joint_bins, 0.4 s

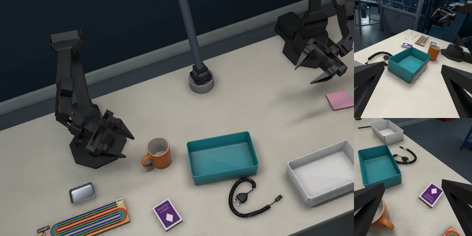R joints -18 -46 141 57 65 94, 300 -385 248, 59 61 -52, 75 -65 9, 66. L joints 12 -16 137 91 65 71, 323 224 237, 17 -96 -20, -96 -21 17, 66. Camera 979 -402 1214, -58 16 -80, 42 90 -12

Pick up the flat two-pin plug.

211 194 97 102 76 130 255 128 128 128 128 128 128 255
